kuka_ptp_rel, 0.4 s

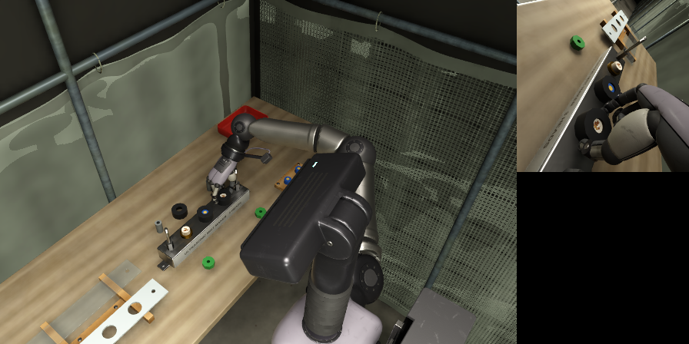R joints 135 57 41 84 -32 -71 -74, 494 -234 63, -1 -1 -100, 15 99 -1, 24, tips 13 16 104, 12 67 106, 6 38 53, -8 35 47. Torso joints 648. Base. Camera -95 355 977, 44 -55 -71, -79 -62 -1

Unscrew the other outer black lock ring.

PTP_REL {A1 -10.47, A2 -13.93, A3 5.07, A4 -18.21, A5 -1.35, A6 -26.14, A7 -37.02}
GRIP(8.4)
SET_thumb({thumb_x 1.2, thumb_y 6.7, thumb_z -2.1})
SET_index({index_x 0.8, index_y -6.8, index_z -2.4})
